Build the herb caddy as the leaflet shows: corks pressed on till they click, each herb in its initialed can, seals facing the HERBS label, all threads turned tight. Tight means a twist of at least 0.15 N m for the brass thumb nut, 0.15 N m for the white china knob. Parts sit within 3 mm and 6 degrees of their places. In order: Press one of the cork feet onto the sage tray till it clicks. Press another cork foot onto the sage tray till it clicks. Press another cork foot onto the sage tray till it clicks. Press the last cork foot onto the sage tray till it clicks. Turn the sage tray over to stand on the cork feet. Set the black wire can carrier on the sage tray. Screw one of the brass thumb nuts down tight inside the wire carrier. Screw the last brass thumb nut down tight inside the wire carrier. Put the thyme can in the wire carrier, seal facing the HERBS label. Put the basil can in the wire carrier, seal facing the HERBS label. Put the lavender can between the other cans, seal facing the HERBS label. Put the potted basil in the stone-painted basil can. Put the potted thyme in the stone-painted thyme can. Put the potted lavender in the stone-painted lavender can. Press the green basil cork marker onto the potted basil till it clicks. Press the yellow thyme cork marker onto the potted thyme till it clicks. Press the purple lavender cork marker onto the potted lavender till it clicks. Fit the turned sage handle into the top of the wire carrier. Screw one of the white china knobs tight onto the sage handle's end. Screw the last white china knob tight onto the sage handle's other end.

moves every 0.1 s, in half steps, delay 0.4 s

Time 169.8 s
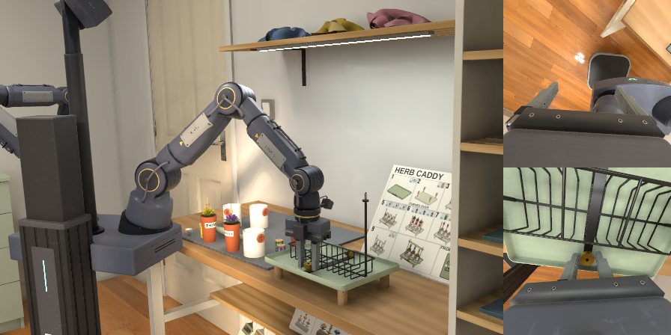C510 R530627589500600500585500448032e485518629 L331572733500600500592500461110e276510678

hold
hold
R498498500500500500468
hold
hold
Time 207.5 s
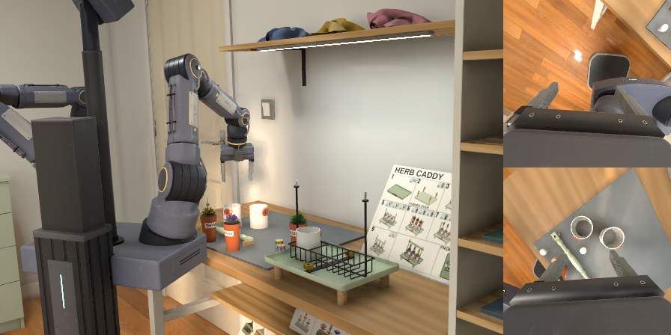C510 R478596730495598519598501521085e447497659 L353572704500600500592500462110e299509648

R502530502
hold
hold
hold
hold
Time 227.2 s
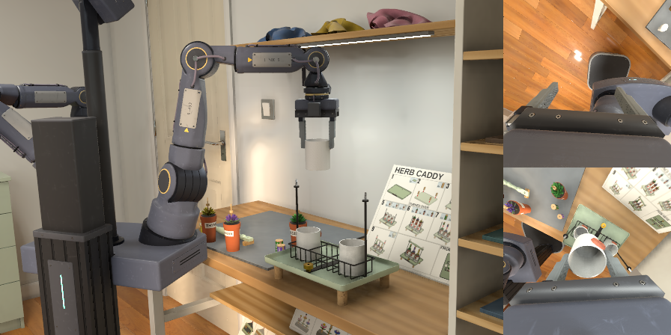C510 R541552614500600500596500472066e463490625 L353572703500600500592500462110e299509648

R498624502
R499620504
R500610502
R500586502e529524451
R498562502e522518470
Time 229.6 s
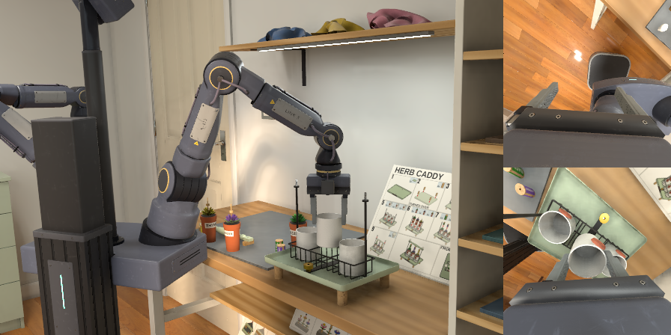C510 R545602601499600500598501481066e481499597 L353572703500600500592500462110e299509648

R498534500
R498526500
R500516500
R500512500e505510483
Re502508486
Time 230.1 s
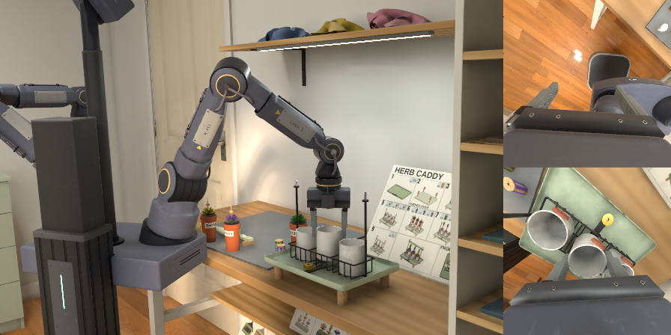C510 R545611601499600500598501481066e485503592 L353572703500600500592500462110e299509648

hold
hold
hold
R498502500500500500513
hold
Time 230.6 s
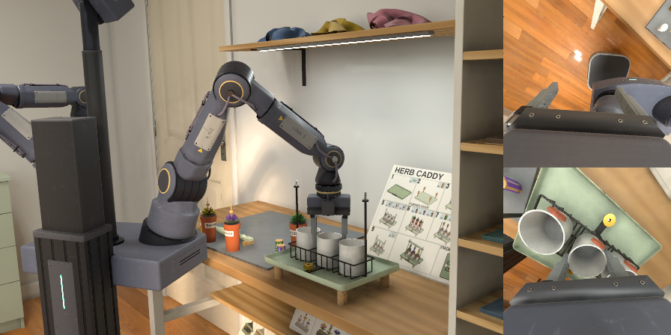C510 R545614601500600500598500481066e487506588 L353572703500600500592500462110e299509648

hold
hold
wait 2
R500490500
R500476500
R498460500
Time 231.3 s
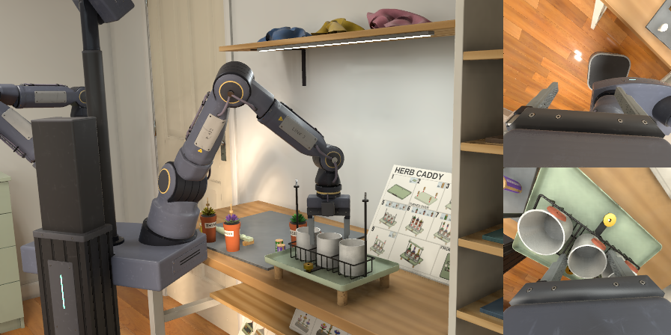C510 R545615601500600500598500481079e487506588 L353572703500600500592500462110e299509648

R498450500
R500458500
R500478500
hold
hold
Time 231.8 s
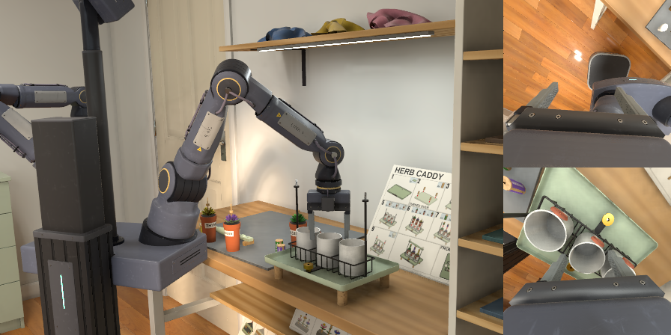C510 R545610601500600500598500481079e484504590 L353572703500600500592500462110e299509648

R498472500500500500495
R498442500
R498412500
R498392502500498500500
R496382513500494500500
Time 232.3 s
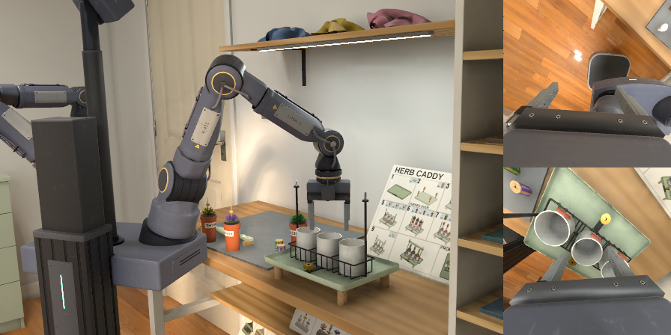C510 R546605601500600500598500481079e482501593 L353572703500600500592500462110e299509648

R491384532500488502500e469476610
R482408568500474502500e466486594
R475442599500462500500e460490579
R468472616500452500500
R465494623502444502500
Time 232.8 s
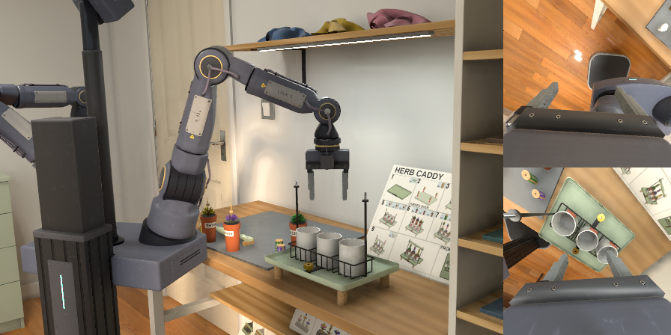C510 R545581602500600499599500483074e473493612 L353572703500600500592500462110e299509648

R468518618502442502500
R470536618500440500500
R471554612500442500500
R474568601502446500500
R479586584502452500500e533508507
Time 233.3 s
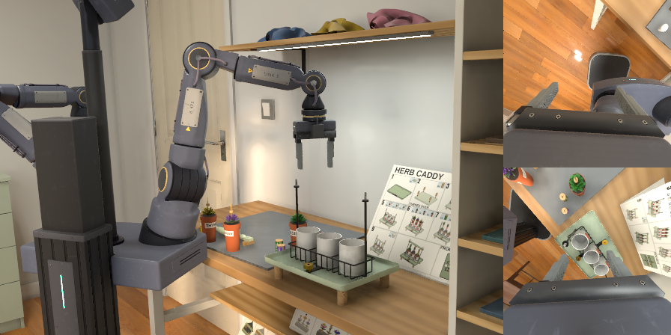C510 R538567628500600499598500520074e463490632 L353572704500600500592500462110e299509648

R483598570502458500500e533514543
R487606549502470500500e532520564
R493606530502482500500e535526565
R498586512502490500500e532524552
R500562502
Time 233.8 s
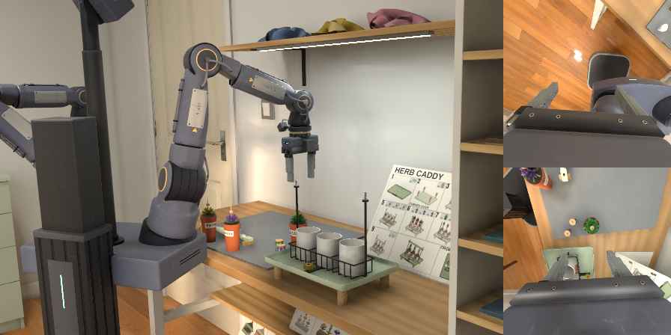C510 R531583657500600499574501567074e465491633 L353572703500600500592500462110e299509648

R500534498
R500510498
hold
hold
hold
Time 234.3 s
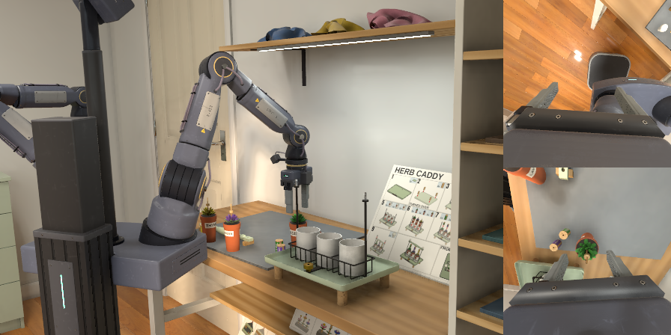C510 R529608665499600500562501579074e474497648 L353572704500600500592500462110e299509648

hold
hold
R502498498
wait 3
R500520498
R500540498
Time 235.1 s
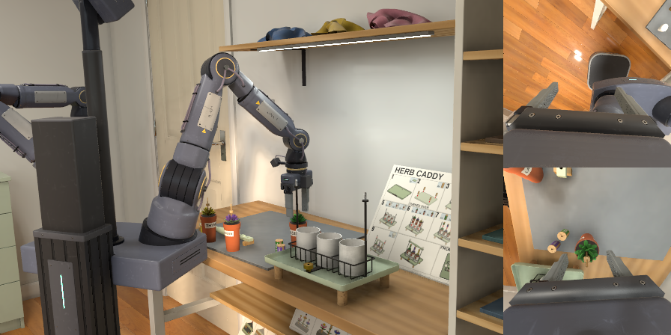C510 R529609665500600500562500578074e474497649 L353572704500600500592500462110e299509648

R500546498
R500540498
R500524498
R500506498500500498500
R500498498
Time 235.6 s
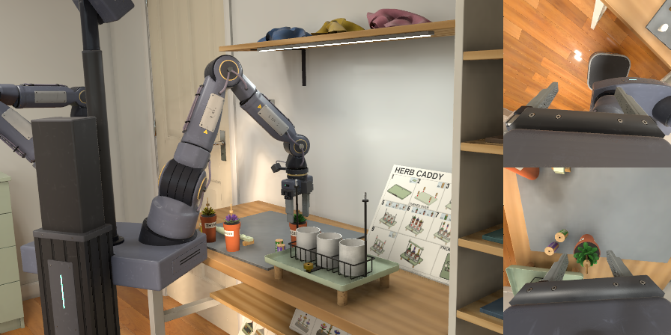C510 R529615665500600500562500578074e477499651 L353572704500600500592500462110e299509648

hold
R500500498500500500494
hold
hold
hold
hold
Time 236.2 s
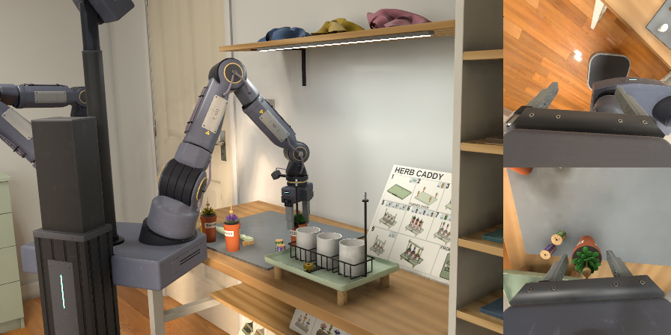C510 R529620665500600500562500579074e479501654 L353572704500600500592500462110e299509648

R500498500500500500494
hold
R500498498500500500494
hold
R498500498502500500494
hold
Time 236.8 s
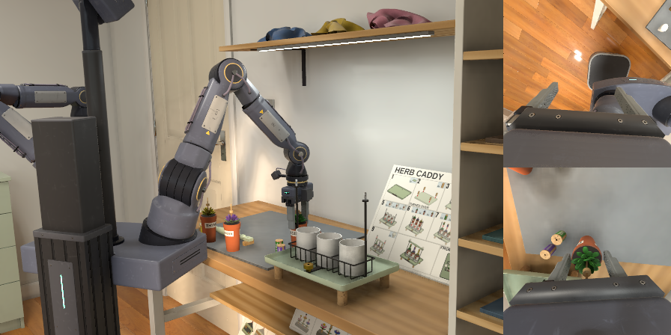C510 R529620665500600500562500579062e479501654 L353572704500600500592500462110e299509648

R500500498500500500494
R500496500
R500474498
R499444496e470478476
R502416489
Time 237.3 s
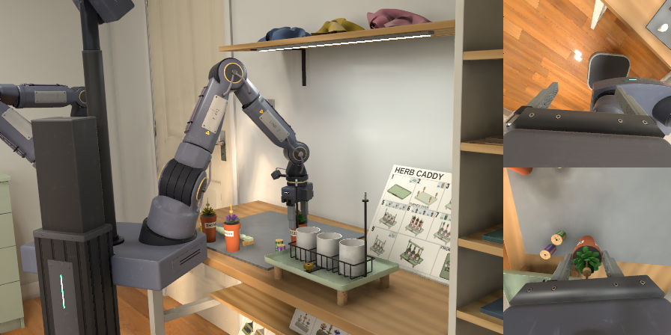C510 R529619665500600500562500579055e479501653 L353572704500600500592500462110e299509648

R507396479500502500500
R514390459500504500500e467468418
R521392440500506500500e476474411
R527408425500508502500
R529422414498508502500e495492418
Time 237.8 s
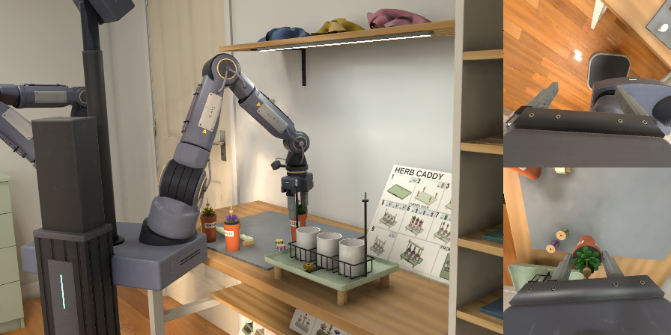C510 R530609664501600500562500579055e474497648 L353572704500600500592500462110e299509648

R533434402498508500500e491498455
R536442393498510500500
R539454389500510500500
R540464384500510500500
R542476380498510500500
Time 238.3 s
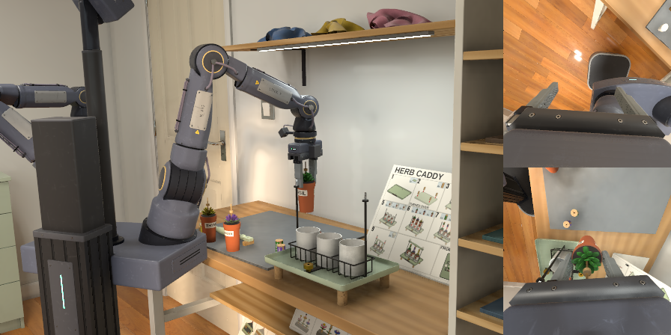C510 R536582648500600501566499575055e469491623 L353572703500600500592500462110e299509648

R542488384498510500500
R544500380500510498500
R540514384500508498500
R536534397498506500500e537538417
R531554416500506500500
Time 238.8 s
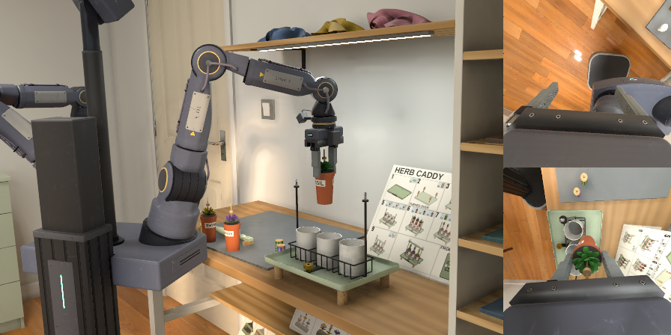C510 R547571618500600500573500569055e471492616 L353572703500600500592500462110e299509648

R522560448
R509554478
R500532498498500498500
R498510502
hold
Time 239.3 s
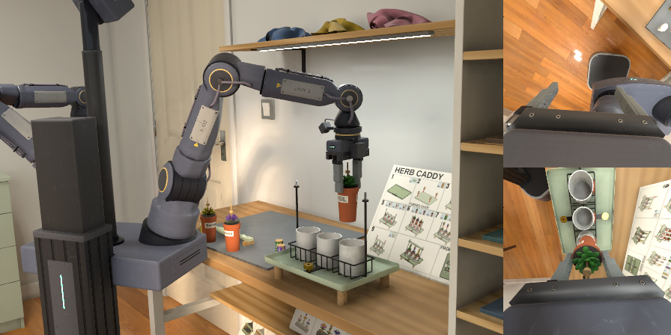C510 R557578588499600501578500563055e482501592 L353572703500600500592500462110e299509648

hold
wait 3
R498498502
hold
hold
hold
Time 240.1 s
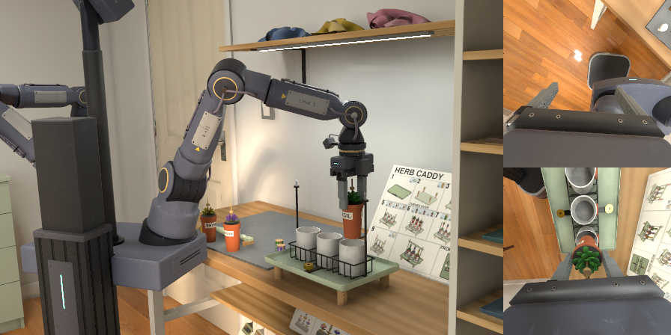C510 R558585585500600500578500562055e484504588 L353572703500600500592500462110e299509648

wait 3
R498508498
R498522498
R498536498
R500542500
R500534500
R498522500e506504499
R498528500e508506499
R498538500
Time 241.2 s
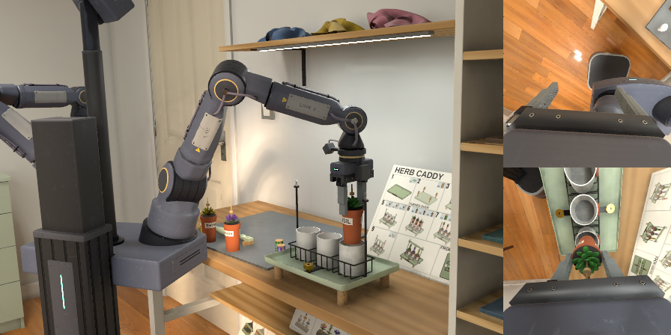C510 R558590585500600500578500562055e485505587 L353572703500600500592500462110e299509648

R498542500
R500536500
R500526500
R498518500
R498514500
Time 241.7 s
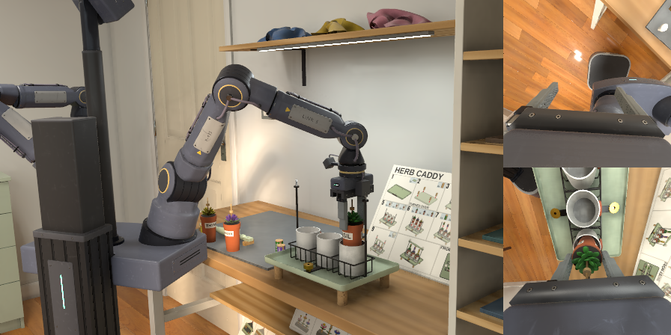C510 R558600585500600500578500562055e487508584 L353572703500600500592500462110e299509648

R498510500
hold
R498500500
hold
hold
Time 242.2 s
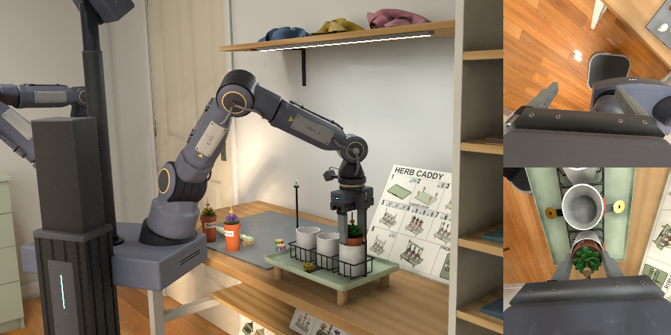C510 R558607585500600500578500562055e489512582 L353572703500600500592500462110e299509648

R500500500500500500519
hold
hold
hold
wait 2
R498484502
